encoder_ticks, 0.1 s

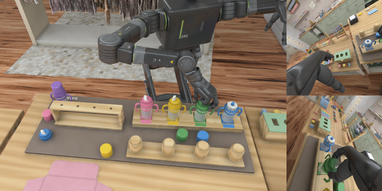R joints 104 50 -98 116 78 -53 29, 474 -113 141, -1 0 -100, 73 68 -1, 46, tips 15 17 124, 24 78 125, 6 78 125, -10 42 56, -22 42 51. L joints 117 63 -63 126 92 -104 62, 374 245 351, 0 0 -100, -100 0 0, 96, tips 15 12 123, 21 -106 124, 4 -106 125, -13 -107 122, -28 -104 102. Torso joints 229. Base. Camera 1028 -556 855, -67 20 -71, 30 95 -1
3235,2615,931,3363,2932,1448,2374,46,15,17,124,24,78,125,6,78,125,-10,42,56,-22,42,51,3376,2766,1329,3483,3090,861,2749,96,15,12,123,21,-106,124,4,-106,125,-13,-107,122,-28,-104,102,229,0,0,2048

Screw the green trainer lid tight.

3241,2577,927,3420,2761,1310,2751,31,18,45,117,22,63,123,6,63,121,-11,42,56,-21,41,51,3377,2766,1329,3483,3090,861,2749,96,15,12,123,21,-106,124,4,-106,125,-13,-107,122,-28,-104,102,229,0,0,2048
